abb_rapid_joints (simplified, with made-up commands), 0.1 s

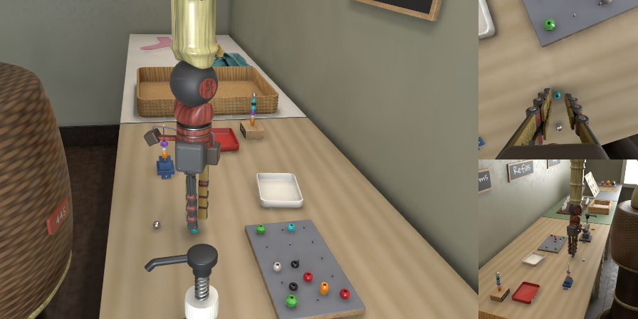R joints -29 32 45 102 -16 0 49, 380 191 47, 0 0 -100, -8 -100 0, 26. Torso joints 410. Camera 471 -476 531, -1 88 -47, 100 4 5
MoveAbsJ [-28.5,32.3,45.0,102.2,-15.8,0.1,49.0], v10, fine, tool0;
g_MoveTo 25.9;
Set_torso [410.3];

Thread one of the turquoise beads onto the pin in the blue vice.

MoveAbsJ [-28.6,32.0,45.6,101.7,-15.8,0.2,49.1], v30, fine, tool0;
